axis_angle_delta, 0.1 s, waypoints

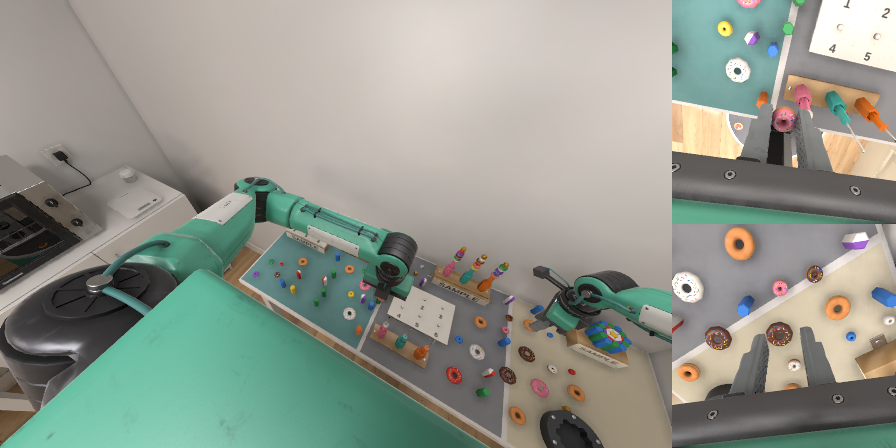R 591 -353 133, 0 1 -100, 93 -38 0, 30. L 418 58 192, 1 0 -100, 4 -100 0, 22. Base. Camera 125 37 790, 58 33 -75, 49 -87 0

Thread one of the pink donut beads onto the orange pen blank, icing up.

right position: 3.1 -5.5 -2.9; rotation: -0.07 -0.04 1.00 5.0
left position: -1.1 -6.8 0.5; rotation: -0.96 -0.27 -0.10 0.3; gripper: 1.3
base: 0.0 0.0 0.0
